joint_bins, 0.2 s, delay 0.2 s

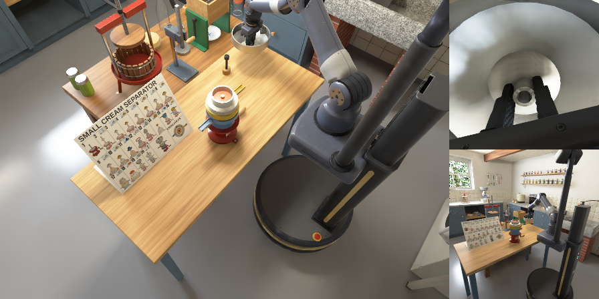R joints 19 66 53 1 61 -18, 631 -193 121, 1 1 -100, 1 100 1, 26. Torso joints 581. Base. Camera -66 838 1155, 33 -40 -86, -76 -65 1

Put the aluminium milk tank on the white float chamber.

116 109 151 128 124 140 29 128 128 128 128
